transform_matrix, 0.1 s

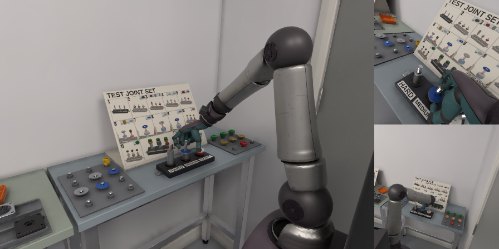R 506 -93 38, -4 26 -97, 99 17 0, 31, tips 16 15 108, 16 79 108, 6 43 73, -10 41 62, -22 40 56. Base. Camera -28 547 428, 61 -73 -32, -76 -64 3
matrix: -0.164 0.985 -0.044 0.506 0.951 0.170 0.257 -0.093 0.261 0.000 -0.965 0.038; gripper: 0.031; thumb: 0.016 0.015 0.108; index: 0.016 0.079 0.108; middle: 0.006 0.043 0.073; ring: -0.010 0.041 0.062; little: -0.022 0.040 0.056
base: 0.000 0.000 0.000

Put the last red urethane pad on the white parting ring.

matrix: -0.164 0.985 -0.044 0.506 0.951 0.170 0.257 -0.093 0.261 0.000 -0.965 0.044; middle: 0.006 0.044 0.074; ring: -0.010 0.041 0.063; little: -0.022 0.040 0.057
